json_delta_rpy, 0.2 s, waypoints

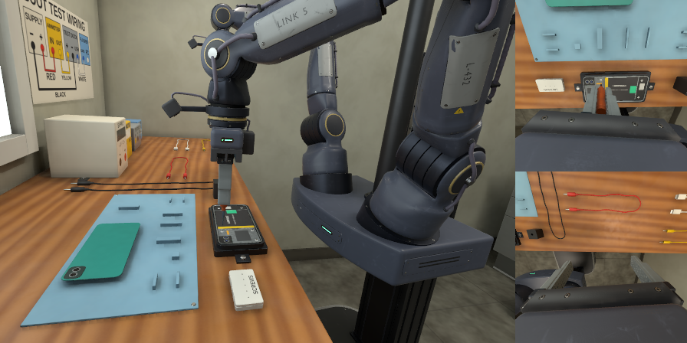R 362 -361 1070, 0 0 -100, 0 -100 0, 110. L 445 123 909, 0 0 -100, -21 -98 0, 14. Camera 550 571 1085, -33 -90 -27, -94 32 7

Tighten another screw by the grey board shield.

{"right": {"position": {"x": 0.0, "y": -0.2, "z": -0.1}, "rotation": {"roll": 0.0, "pitch": -0.1, "yaw": 0.0}}, "left": {"position": {"x": -3.5, "y": 0.7, "z": 3.1}, "rotation": {"roll": 0.0, "pitch": 0.0, "yaw": 22.3}, "grip": 0.00}}
